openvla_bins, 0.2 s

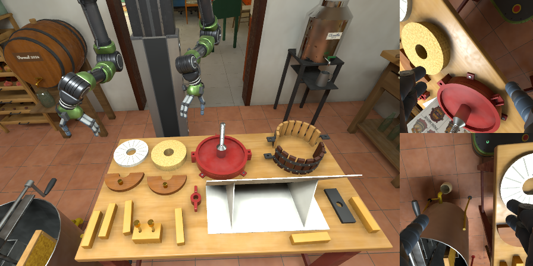R -512 -3 866, 2 73 69, 100 -4 2, 107, tips 0 -61 146, 12 62 147, -12 62 147. L -31 -96 972, -10 95 31, 69 -16 71, 109, tips 0 64 146, 12 -63 147, -12 -63 147. Base. Camera 730, -3 -73 -68

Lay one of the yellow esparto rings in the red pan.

146 129 131 128 114 115 224 128 126 127 128 128 127 128 128 127 126 133 117 119 77 112 227 128 128 128 128 128 128 128 128 128 128 128 128
